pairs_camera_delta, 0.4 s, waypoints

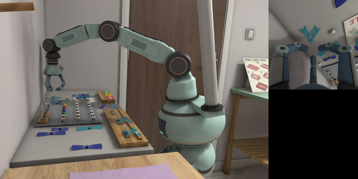R -460 6 1238, -5 98 19, 74 16 -65, 30, tips 0 -23 133, 20 12 133, -19 11 132. Base. Camera 314, 4 -98 -19

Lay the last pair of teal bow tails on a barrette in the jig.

position x=-9 y=+50 z=+16 rotation rx=+0.1 ry=-2.0 rz=-0.4 grip=+1 thumb thumb_x=+0 thumb_y=-1 thumb_z=+0 index index_x=+1 index_y=+0 index_z=-1 middle middle_x=+0 middle_y=+0 middle_z=+0 | base forward=+0 left=+0 turn_left=+0.0
